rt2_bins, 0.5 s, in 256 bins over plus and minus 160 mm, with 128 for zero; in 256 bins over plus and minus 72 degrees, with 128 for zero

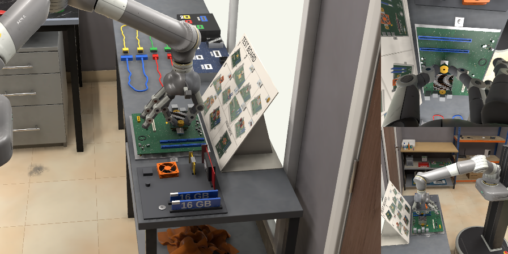R 670 150 81, -1 0 -100, -100 8 1, 18, tips 0 -23 176, 30 113 165, 0 19 178, -30 113 166. Camera 272 -1519 1106, 21 83 -52, 97 -23 3

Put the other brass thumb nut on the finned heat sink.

0 129 129 127 128 127 128 250 128 128 128 128 128 128 128 128 128 128 128 128
